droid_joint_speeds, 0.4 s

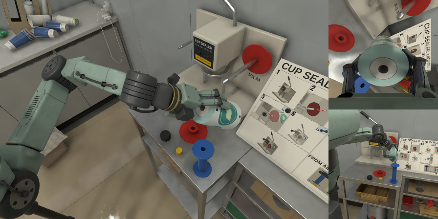R joints -48 101 71 119 -68 -76 47, 782 -140 1007, 71 -20 -68, 54 -46 70, 89. Torso joints 597. Base. Camera 509 -387 1446, 30 59 -75, 81 -58 -13

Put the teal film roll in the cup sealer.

[-0.17, -0.07, 0.04, 0.42, 0.75, -0.01, -0.71, 0.37, 0.000, 0.000, 0.000, 0.000]
